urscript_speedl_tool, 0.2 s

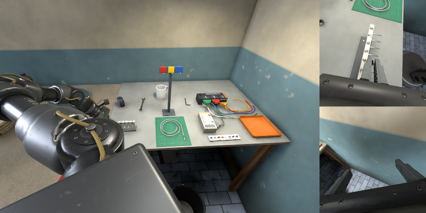R 607 270 -256, 66 63 40, 59 -10 -80, 110. L -253 567 544, 64 77 4, 6 0 -100, 8. Base. Head 58 38. Camera 640, 0 62 78, 100 0 0

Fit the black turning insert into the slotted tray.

speedl(in_tool([0.000, 0.000, 0.000, 0.00, 0.00, 0.00]), a=5) # right
rq_move(0) # right
speedl(in_tool([0.000, 0.000, 0.000, 0.00, 0.00, 0.00]), a=5) # left
rq_move(255) # left
set_base([0.000, 0.000, 0.00])
set_head([0.00, 0.00])
